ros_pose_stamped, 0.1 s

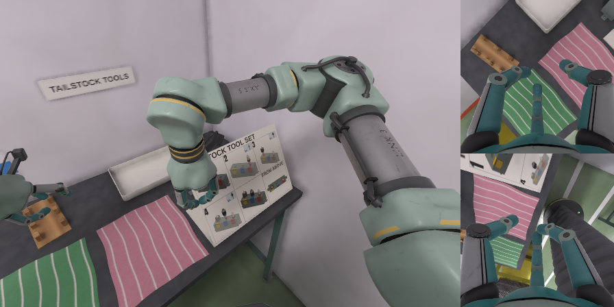R 423 -88 302, 13 -6 -99, -99 -8 -12, 24, tips 0 -43 146, 7 4 147, -8 4 147. L 616 265 245, 51 -21 -83, -3 -97 23, 45, tips 0 49 147, 18 -10 147, -19 -11 147. Base. Camera 107 -33 665, 74 -31 -60, -39 -92 0
right_pose: {position: {x: 0.4227, y: -0.0879, z: 0.3022}, orientation: {x: -0.733, y: 0.677, z: -0.067, w: 0.021}}
right_gripper: {position: 0.0240}
right_thumb: {thumb_x: 0.0000, thumb_y: -0.0431, thumb_z: 0.1464}
right_index: {index_x: 0.0073, index_y: 0.0041, index_z: 0.1467}
right_middle: {middle_x: -0.0076, middle_y: 0.0039, middle_z: 0.1470}
left_pose: {position: {x: 0.6165, y: 0.2655, z: 0.2450}, orientation: {x: 0.957, y: 0.018, z: 0.266, w: 0.115}}
left_gripper: {position: 0.0449}
left_thumb: {thumb_x: 0.0000, thumb_y: 0.0488, thumb_z: 0.1467}
left_index: {index_x: 0.0183, index_y: -0.0101, index_z: 0.1469}
left_middle: {middle_x: -0.0188, middle_y: -0.0106, middle_z: 0.1469}
base: {forward: 0.0000, left: 0.0000, turn_left: 0.000}

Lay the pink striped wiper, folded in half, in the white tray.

right_pose: {position: {x: 0.4258, y: -0.0648, z: 0.2870}, orientation: {x: -0.739, y: 0.670, z: -0.069, w: 0.015}}
right_gripper: {position: 0.0232}
right_thumb: {thumb_x: 0.0000, thumb_y: -0.0430, thumb_z: 0.1472}
right_index: {index_x: 0.0066, index_y: 0.0045, index_z: 0.1462}
right_middle: {middle_x: -0.0067, middle_y: 0.0045, middle_z: 0.1468}
left_pose: {position: {x: 0.6033, y: 0.2570, z: 0.2300}, orientation: {x: 0.957, y: 0.121, z: 0.237, w: 0.113}}
left_gripper: {position: 0.0450}
left_thumb: {thumb_x: 0.0000, thumb_y: 0.0494, thumb_z: 0.1465}
left_index: {index_x: 0.0180, index_y: -0.0099, index_z: 0.1469}
left_middle: {middle_x: -0.0187, middle_y: -0.0103, middle_z: 0.1470}
